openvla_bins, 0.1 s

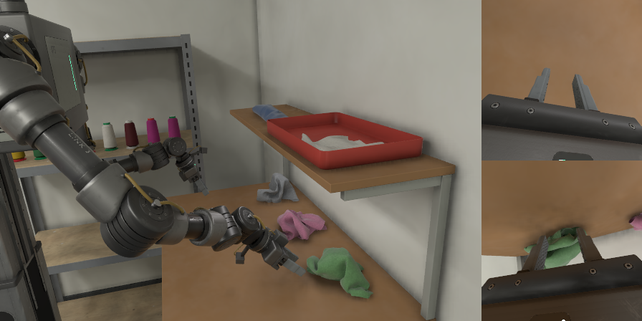R 151 282 935, 75 57 34, -17 -33 93, 49. L -141 114 1342, 50 79 35, 22 27 -94, 39. Base. Camera 592, -7 -95 -30

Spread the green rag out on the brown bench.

130 129 129 127 128 126 107 128 128 128 128 128 128 90 128 128 128
